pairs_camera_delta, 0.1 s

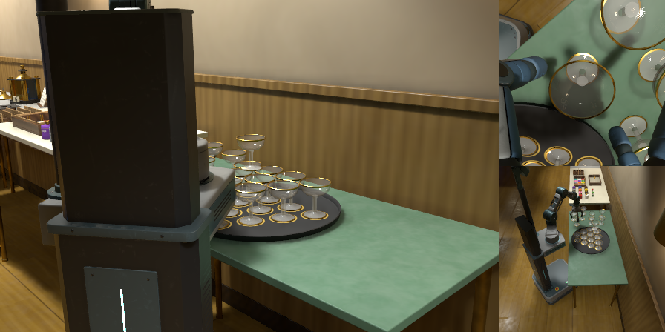R -292 -20 1612, 2 97 25, 63 -21 75, 105, tips 0 -62 158, 126 0 136, 0 62 158, -126 0 136. Base. Camera 1227, -2 -97 -26

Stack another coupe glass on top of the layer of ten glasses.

position x=+1 y=+21 z=+6 rotation rx=+0.2 ry=+0.0 rz=+0.1 thumb thumb_x=+0 thumb_y=-1 thumb_z=+0 index index_x=+0 index_y=+0 index_z=+0 middle middle_x=+0 middle_y=+1 middle_z=+0 ring ring_x=+0 ring_y=+0 ring_z=+0 | base forward=+0 left=+0 turn_left=+0.0
